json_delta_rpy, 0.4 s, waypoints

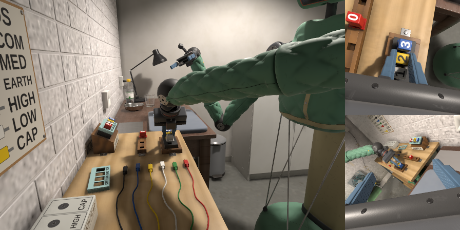R 583 -422 301, 64 73 -23, 63 -68 -38, 110. L 764 3 50, -8 -57 -82, -99 14 0, 23. Base. Camera 947 764 320, -25 -94 -25, -97 26 -2

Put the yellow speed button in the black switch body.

{"right": {"position": {"x": 0.3, "y": -0.1, "z": -0.2}}, "left": {"position": {"x": 0.0, "y": -0.5, "z": -0.5}, "grip": 0.33}}
